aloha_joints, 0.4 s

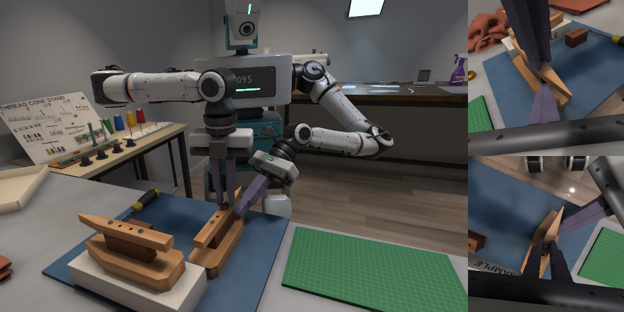R joints 96 21 -91 88 -84 92 -103, 479 -69 107, -1 -1 -100, 18 98 -1, 16. L joints 41 35 -61 123 -144 56 22, 455 -38 56, 48 -65 -59, -81 -59 -1, 0. Torso joints 300. Camera 982 -40 422, -92 -1 -38, 1 100 -6
[0.716, 0.603, -1.070, 2.150, -2.517, 0.977, 0.388, 0.00, 1.678, 0.369, -1.591, 1.529, -1.466, 1.603, -1.797, 0.13, 0.300]

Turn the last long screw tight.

[0.717, 0.596, -1.083, 2.129, -2.507, 0.994, 0.383, 0.00, 1.651, 0.360, -1.561, 1.516, -1.496, 1.626, -2.746, 0.12, 0.299]
